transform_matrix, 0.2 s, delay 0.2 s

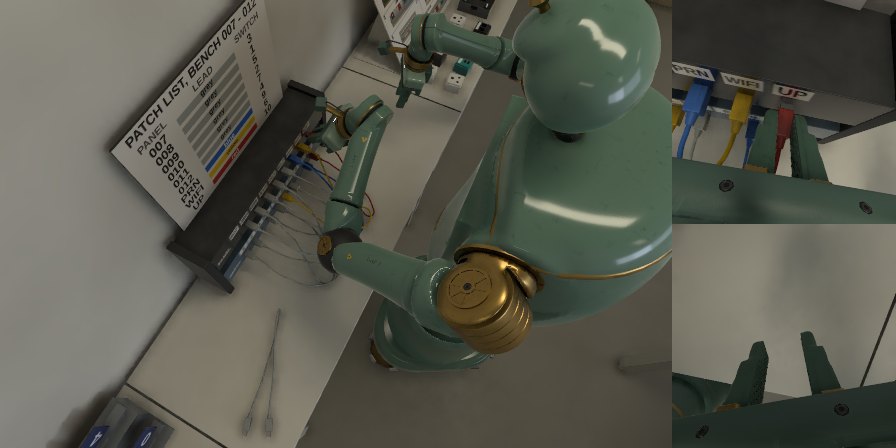R 375 -298 156, 16 8 -98, 42 -91 0, 33. L 510 -74 174, 70 1 -71, 0 -100 -1, 14. Base. Camera 165 437 998, 21 -35 -91, -88 -47 -2
right matrix: 0.894 0.419 0.158 0.375 0.412 -0.908 0.076 -0.298 0.175 -0.003 -0.985 0.156; gripper: 0.033
left matrix: 0.715 0.004 0.699 0.510 -0.005 -1.000 0.010 -0.074 0.699 -0.011 -0.715 0.174; gripper: 0.014
base: 0.000 0.000 0.000

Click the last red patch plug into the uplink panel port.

right matrix: 0.894 0.419 0.157 0.376 0.412 -0.908 0.076 -0.298 0.174 -0.003 -0.985 0.156
left matrix: 0.712 0.005 0.702 0.522 -0.004 -1.000 0.011 -0.073 0.702 -0.011 -0.712 0.174; gripper: 0.000
